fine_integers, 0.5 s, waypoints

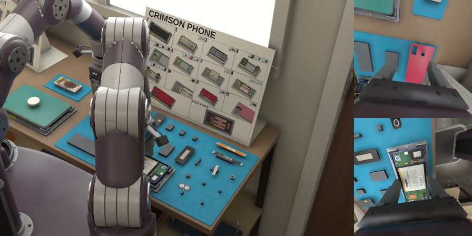R 371 -7 41, 0 0 -100, -100 2 0, 68. L 525 217 68, 0 0 -100, 100 -2 0, 78. Base. Camera -397 -586 1066, 63 38 -67, 52 -85 1
37100,-679,4132,-22017,22409,-24,6815,52543,21692,6753,22438,21962,-19,7819,0,0,0

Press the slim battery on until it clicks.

37102,-671,4179,-22069,22318,56,0,52528,21675,6765,22439,21963,-41,7819,6,-74,0
